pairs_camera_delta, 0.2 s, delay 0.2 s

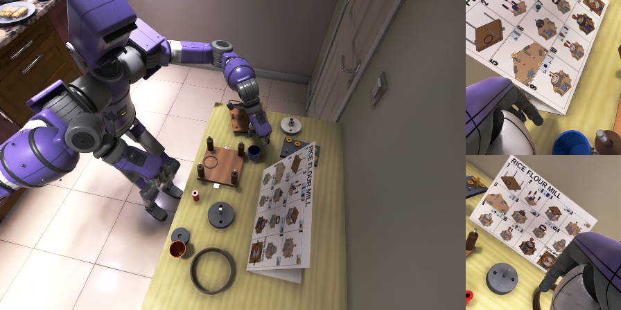R -215 65 700, -2 55 83, 98 17 -9, 18, tips 15 24 124, 15 70 125, 6 43 74, -10 40 66. L 101 -55 1035, -2 55 84, -58 -68 44, 46, tips 15 -5 124, 15 -88 126, 6 -44 74, -10 -41 66. Base. Camera 1786, 1 -55 -83

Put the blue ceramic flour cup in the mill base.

R: position x=+0 y=+0 z=+0 grip=-1 thumb thumb_x=+0 thumb_y=+0 thumb_z=+0 index index_x=+0 index_y=+0 index_z=+0 middle middle_x=+0 middle_y=+0 middle_z=+0 ring ring_x=+0 ring_y=+0 ring_z=+0 | L: position x=-3 y=+7 z=+3 rotation rx=-0.1 ry=+0.1 rz=+0.0 grip=-1 index index_x=+0 index_y=+0 index_z=+0 middle middle_x=+0 middle_y=+0 middle_z=+0 ring ring_x=+0 ring_y=+0 ring_z=+0 | base forward=+0 left=+0 turn_left=+0.0
